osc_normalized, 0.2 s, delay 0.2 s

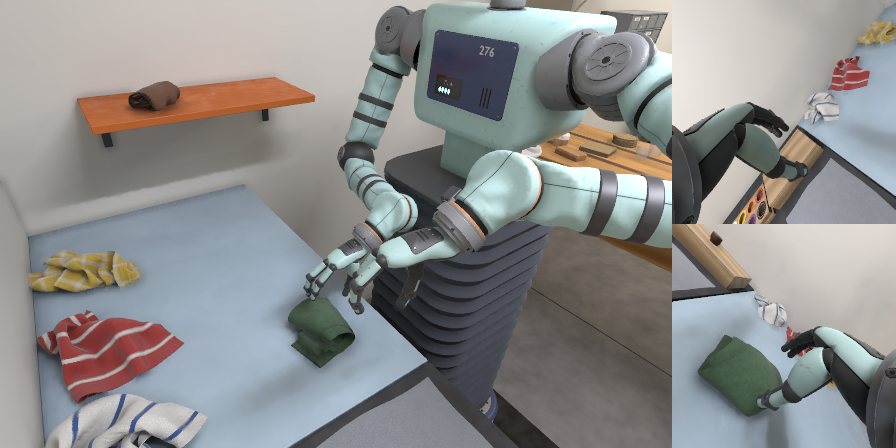R 390 27 881, 33 -2 -94, 94 -5 33, 69, tips 13 -1 105, 18 80 105, 3 80 105. L 461 241 1066, 24 -7 -97, -94 25 -25, 52, tips 12 -7 105, 18 -71 106, 4 -72 105. Base. Camera 729 511 1414, -49 -69 -53, -82 56 3

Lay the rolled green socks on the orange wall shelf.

[-0.006, 0.030, -0.083, 0.000, 0.000, 0.000, -0.67, 0.000, 0.000, 0.000, 0.000, 0.000, 0.000, 0.000, 0.000, 0.000, 0.000, 0.002, -0.001, 0.000, 0.000, 0.000, -0.30, 0.000, 0.000, 0.000, 0.000, 0.000, 0.000, 0.000, 0.000, 0.000, 0.000, 0.000, 0.000]
